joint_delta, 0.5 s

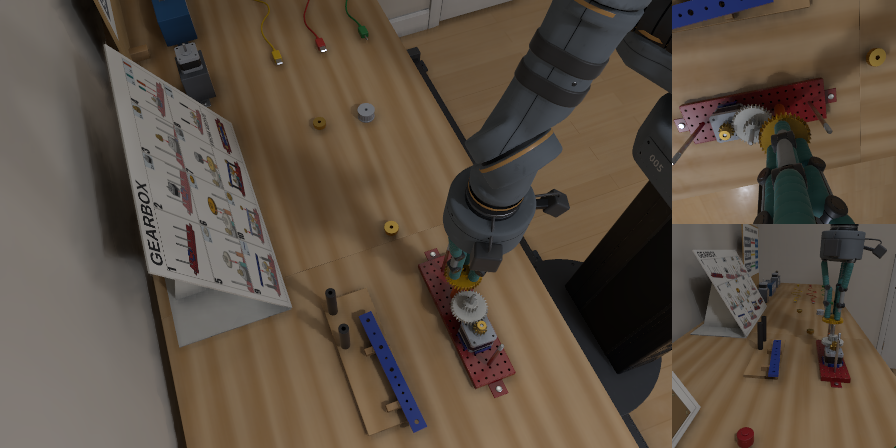R joints 68 -92 35 122 -8 27 -16, 410 -21 120, 0 -1 -100, 54 -84 1, 16. Torso joints 823. Base. Camera 666 251 868, -12 -48 -87, -95 32 -5

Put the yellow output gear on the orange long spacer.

R508494560498520432510484 B500500500
